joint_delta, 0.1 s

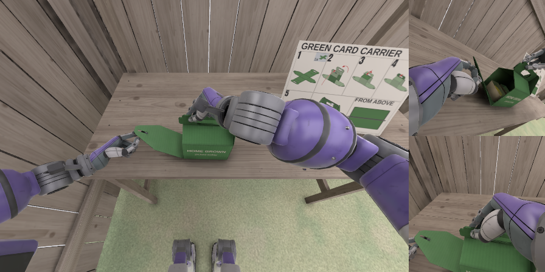R joints 72 34 -63 137 21 -82 100, 430 34 989, 12 58 -81, 99 -11 7, 0, tips 14 37 124, 24 50 125, 7 52 125, -10 42 56. L joints 26 79 -48 109 20 28 107, 370 199 880, -3 -94 -33, -100 3 0, 0, tips 33 -78 94, 29 -110 121, 5 -40 64, -10 -38 59. Torso joints 438. Base. Head 0 57. Camera 154 0 1308, 55 0 -84, 0 -100 0

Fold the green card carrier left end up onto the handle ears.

R514462478481486459489501t502514495i498493497m499495497r500500500 L493482519562532442474500t500499501i500500500m500500500r500500501 B500500500
